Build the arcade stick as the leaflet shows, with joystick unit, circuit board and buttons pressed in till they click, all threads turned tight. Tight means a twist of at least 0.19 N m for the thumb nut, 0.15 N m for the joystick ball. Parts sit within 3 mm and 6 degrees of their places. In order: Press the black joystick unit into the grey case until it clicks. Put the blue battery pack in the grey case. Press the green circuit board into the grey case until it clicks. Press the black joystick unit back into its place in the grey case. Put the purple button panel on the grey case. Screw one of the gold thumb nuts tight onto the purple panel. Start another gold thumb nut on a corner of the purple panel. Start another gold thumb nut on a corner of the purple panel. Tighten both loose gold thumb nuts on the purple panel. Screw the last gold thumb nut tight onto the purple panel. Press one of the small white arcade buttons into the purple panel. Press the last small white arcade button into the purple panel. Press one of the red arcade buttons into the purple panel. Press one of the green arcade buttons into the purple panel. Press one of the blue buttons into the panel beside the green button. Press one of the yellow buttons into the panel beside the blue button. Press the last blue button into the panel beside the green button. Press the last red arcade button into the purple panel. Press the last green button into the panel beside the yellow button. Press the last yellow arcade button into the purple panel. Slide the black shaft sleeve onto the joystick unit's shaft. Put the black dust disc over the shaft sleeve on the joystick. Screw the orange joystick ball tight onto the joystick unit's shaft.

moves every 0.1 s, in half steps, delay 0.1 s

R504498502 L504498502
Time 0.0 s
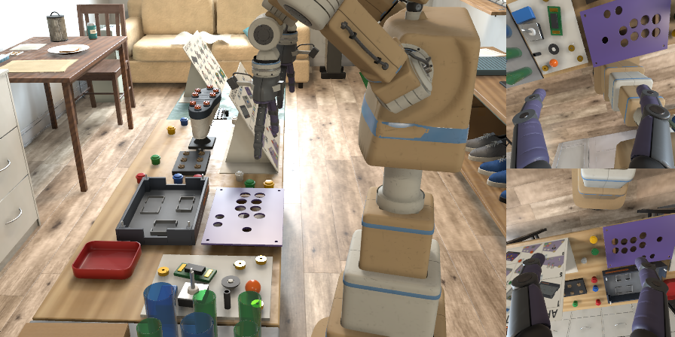C525 R524611609500600500471500404126t500426646i500574647e558528650 L508609522500600500529500596126t500575646i500426647e527525471

hold
R504500500e494498500 Le492496504
Re490492501 L502498500e488488503
Re488488501 Le484482505
Re486486501 Le484482505
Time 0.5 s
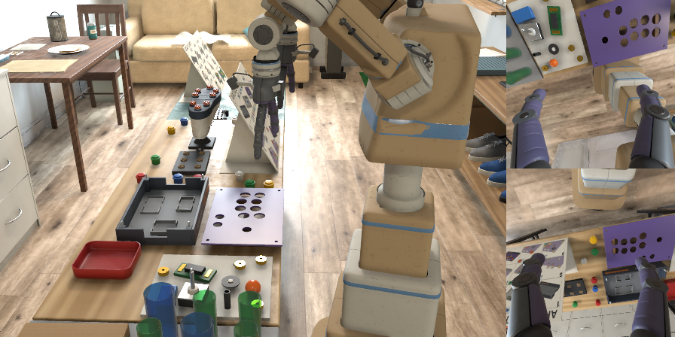C525 R524611609500600500471500404126t500426646i500574647e557527650 L508609522501600500529500596126t500575646i500426647e526524472

R502498502e488488501 L504498502e484482505
Re490490501 Le486486505
R504496502e492492502 L504496500e490490503
Re496496502
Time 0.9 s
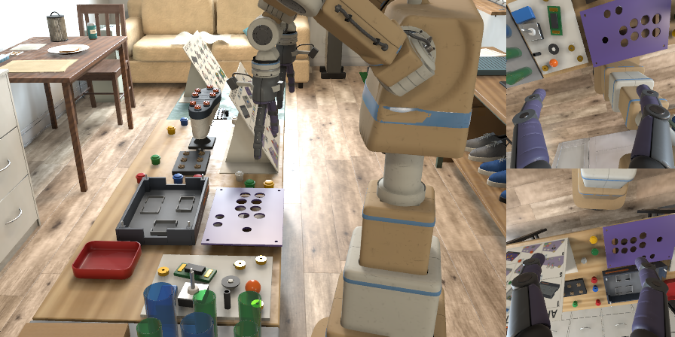C525 R524611609500600500471500404126t500426646i500574647e555524651 L508609522501600500529500596126t500575646i500426647e523520472

hold
hold
R513504515t500502500i500498500 L496502496500484500500t500498500i500502500
R522512529500498500500t500512500i500488500 L489510487500468500500t500488500i500512500
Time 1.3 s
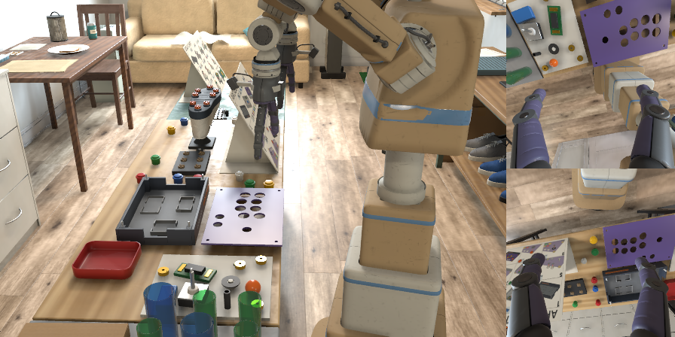C525 R524611609500600500471500404126t500426646i500574647e555523651 L508609521501600500528500596126t500575646i500426647e522520472

R532520544 L485516483500462500500t500488500i500512500
R539526554500496500500t500510499i500489499 L485516483500460502500t500490500i500511500
R548532565500496500500t500507499i500490499 L485514481500460502500t500493500i500511500
R554534571500496500500t500506500i500489500 L485514483500460502500t500494500i500511500
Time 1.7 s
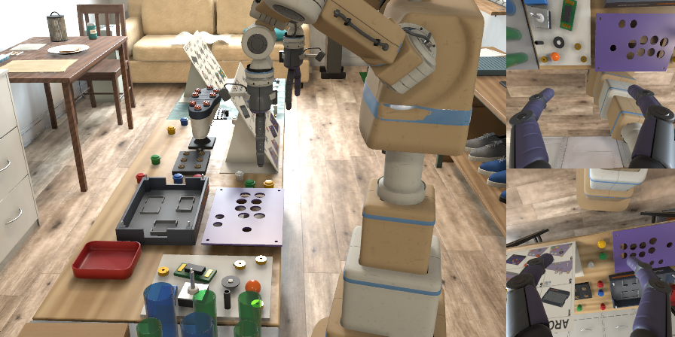C525 R532617620500600500473500404102t500440646i500558647e557527664 L503613517500600501497499600102t500560646i500441647e521524469

R558538575500496500500t500505500i500488500e530518570 L485516483500460500500t500495500i500511500
R558540579500494500500t500506500i500487500 L485516481500460500500t500494500i500511500
R558540579t500507500i500488500 L485514481500460502500t500493500i500510500
R558538577500496500500t500508500i500488500 L487514483498462502500t500492500i500504500
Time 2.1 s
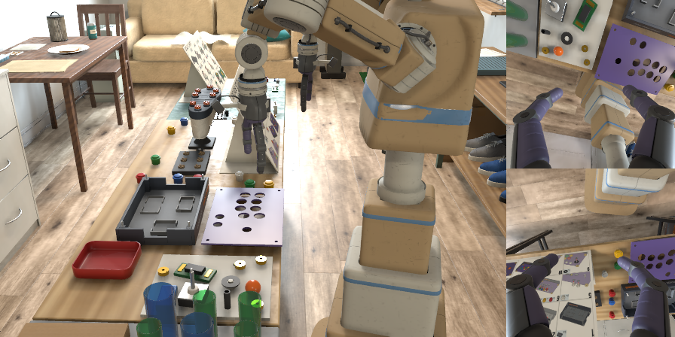C525 R542625634499600500477499403082t500446646i500545647e563530676 L500617514501600501471499596084t500554646i500453647e520527467

R558538579502494500500t500508500i500488500 L485514483498462500500t500492500i500504500e496506498
R559540582t500508500i500495500 L485516481500460500500t500492500
R558540579500496498500t500508500i500495500 L485516481500460502500t500501500i500507499
R558538575500496500500t500509500i500497500e573538558 L485516481500462502500t500490499i500524496
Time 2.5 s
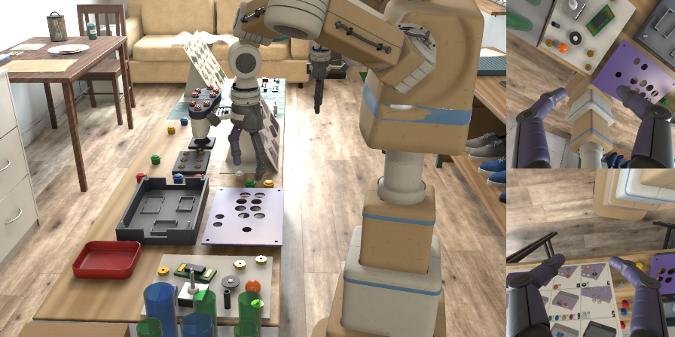C525 R554634651500600500479500402062t500456646i500534647e574537691 L496621510500600501445500584069t500544646i500458647e520529465

R554536571502496500500t500504500i500499500 L485514481500462500500t500498500i500500499
R548532565502496500500t500508499i500486497 L485514481500462500500t500499500i500496501
R543528557502496500500t500504500i500498500 L483516481500460502500t500502500i500488502e492526494
R535524548t500505500 L483516481500460502500e492528492
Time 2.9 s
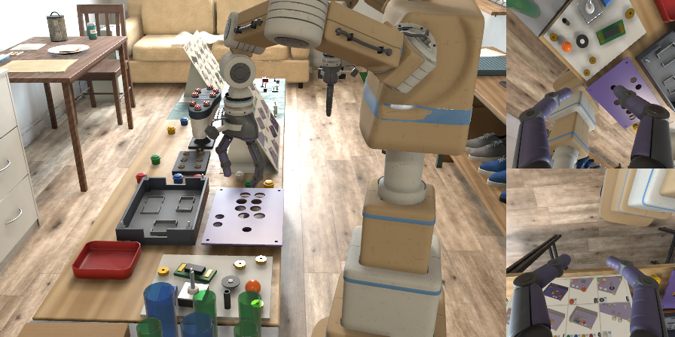C525 R564642665500600499483499402045t500465646i500527646e590545702 L493624506500600501424500565062t500542646i500463646e519533463

R528518538502498500500 L485516481500462500500i500497500
R522512529e537526512 L485516479500462500500
R513506515e520518507 L483516479500460502500
R506500504500500500500i500501500e506508502 L483516481500460502500
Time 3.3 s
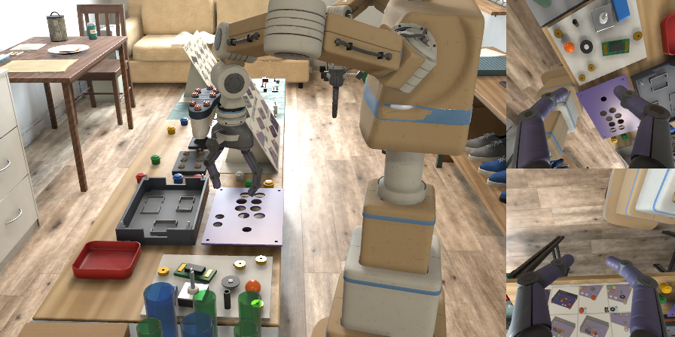C525 R569646673500600500484500401045t500468646i500530647e603553707 L489629502500600501407500537066t500542646i500459647e518538461

L483516481500462500500
L485516479500462500500
L485516479500460500500
L485516481500460502500
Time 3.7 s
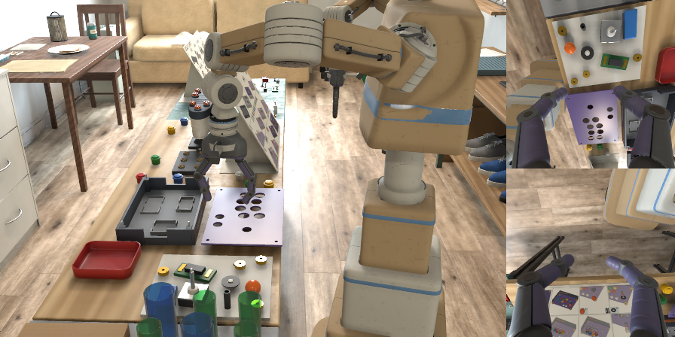C525 R569646673500600500484500401046t500468646i500531647e603553707 L485632498500600500401500513066t500542646i500459647e518540460

L485514481500462502500
L485514481500462500500
L483516481500460500500
L483516481500460500500
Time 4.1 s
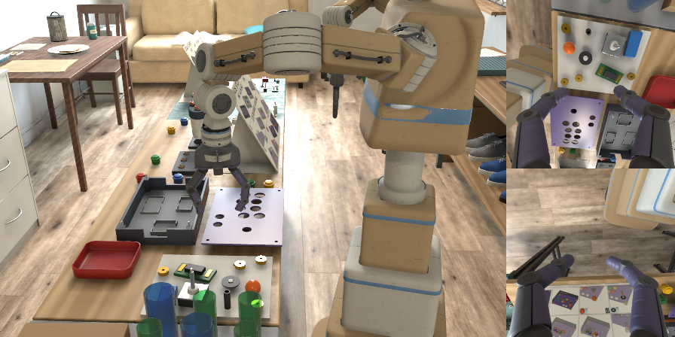C525 R569646673500600500484500401046t500468646i500531647e603553707 L481636494500600500402500481066t500542646i500459647e517544460

L483516481500460502500
L485514481500462502500
L485514481500462502500
L485516481500462500500
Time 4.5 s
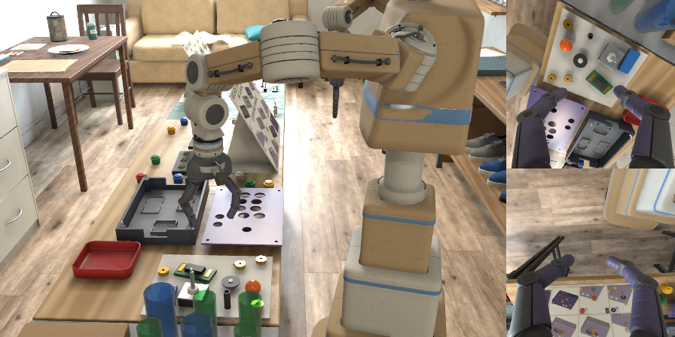C525 R569646673500600500484500401046t500468646i500531647e603553707 L477640490500600500410500457066t500542646i500459647e516547459

L485516481500460500500
L485516481500460500500
L485516481500460500500
L485514481500462502500
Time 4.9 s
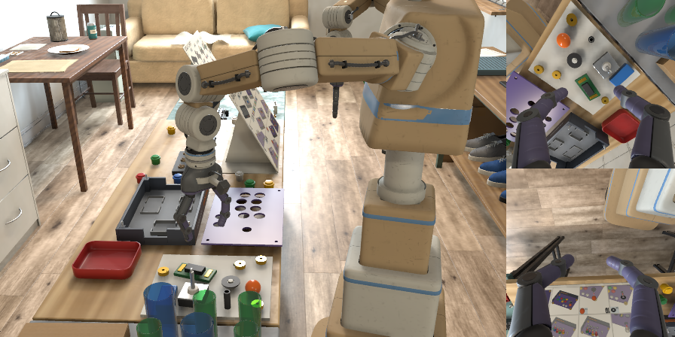C525 R569646673500600500484500401046t500468646i500531647e603553707 L474644486500600500426500433066t500542646i500459647e515550460

L485516481498462502500
L485516481498460500500
L485516483500462500500
L485516481500460502500
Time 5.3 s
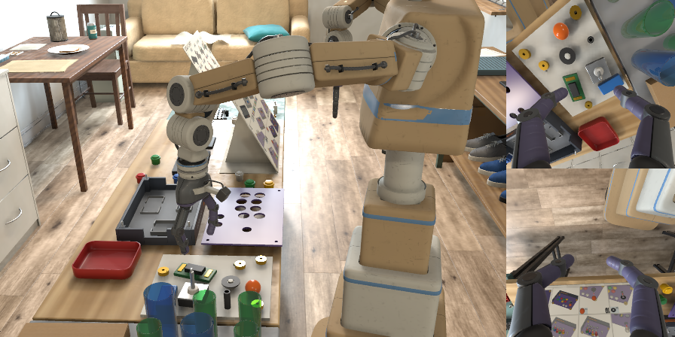C525 R569646673500600500484500401046t500468646i500531647e603553707 L470648482500600500447500415066t500542646i500459647e514553461

L487518483500460502500
L489520485500462500500
L493526490500470500500
L496530496500480502500
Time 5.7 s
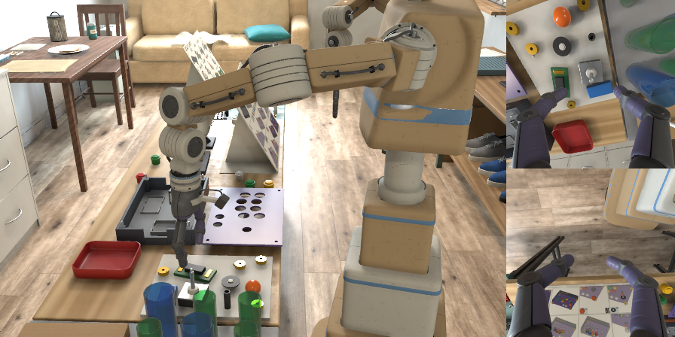C525 R569645673500600500484500401046t500468646i500531647e603553707 L467652479500600500473500404066t500542646i500459647e513557462

L500520498500488502500
hold
hold
hold
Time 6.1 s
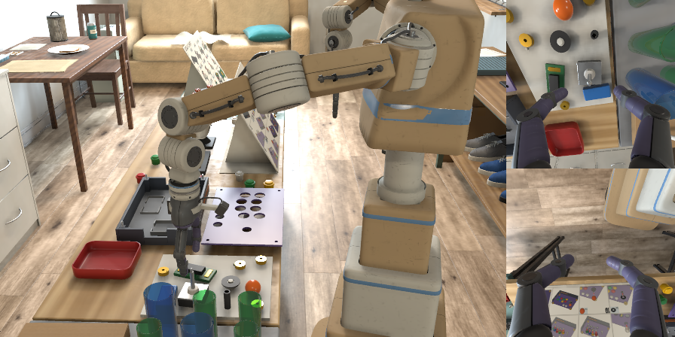C525 R569646673500600500484500401046t500468646i500531647e603553707 L466656479500600500480500402066t500542646i500459647e512560463

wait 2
L504496498
R504496500 L506494498
hold
L502496500
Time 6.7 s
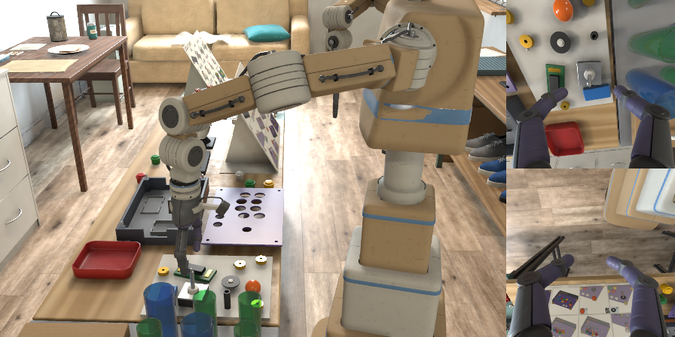C525 R569645673500600500484500401046t500468646i500531647e603553707 L467656478500600500480500402066t500542646i500459647e512559463

hold
hold
L504516502
L504536502
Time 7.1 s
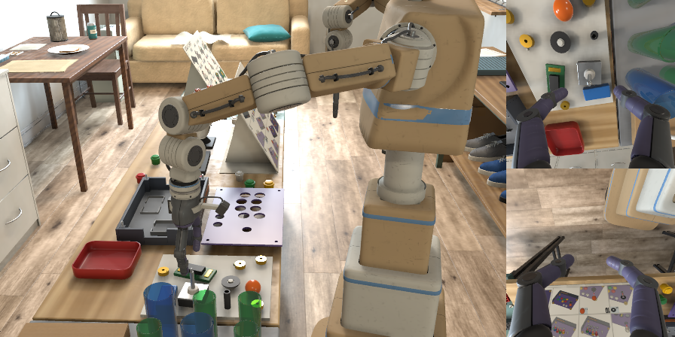C525 R569645673500600500484500401046t500468646i500531647e603553707 L467656479500600500480500402066t500542646i500459647e512559463

L504546502
L504544502
L504544504
L504544502
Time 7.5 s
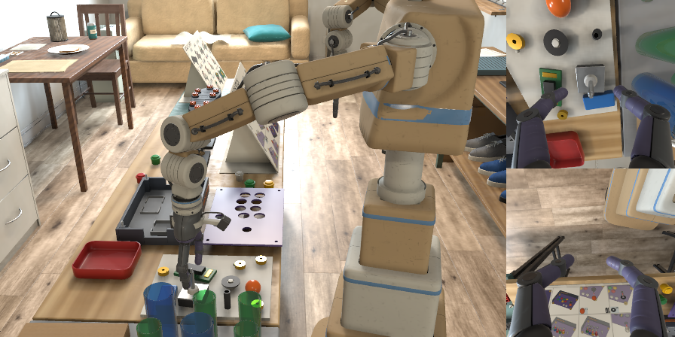C525 R569645673500600500484500401046t500468646i500531647e603553707 L467666479500600500480500402066t500542646i500459647e511564465

L504544502
L504544502
L502532502
L502518502
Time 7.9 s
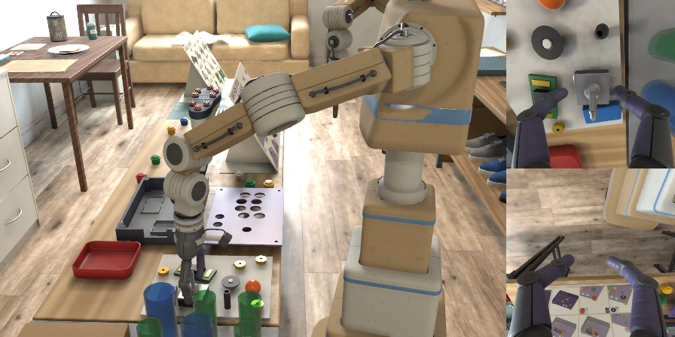C525 R569645673500600500484500401046t500468646i500531647e603553707 L467676480500600500480500402066t500542646i500459647e510571468

hold
L504500498
hold
hold
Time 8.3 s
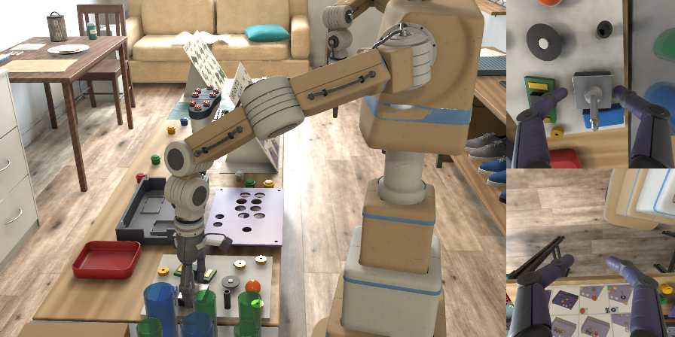C525 R569645673500600500484500401046t500468646i500531647e603553707 L467677480500600500480500402066t500542646i500459647e510573469

L502496500t500495500i500505500
hold
Lt500495500i500505500
Lt500499500i500505500
Li500505500
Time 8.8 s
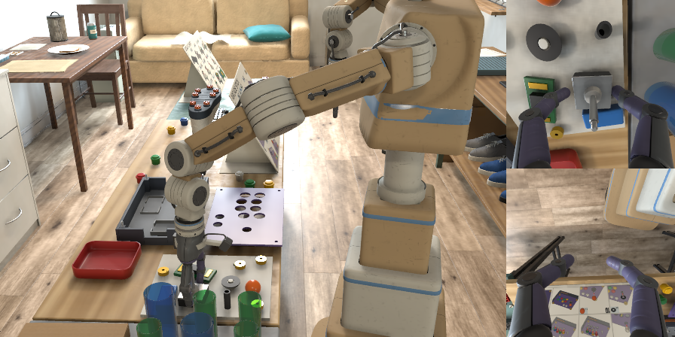C525 R569645673500600500484500401046t500468646i500531647e603553707 L467677480500600500480500402058t500537646i500463647e510573469

Lt500501500i500505500
Li500505500
Li500505500
Lt500499500i500502500
Lt500485497i500519494
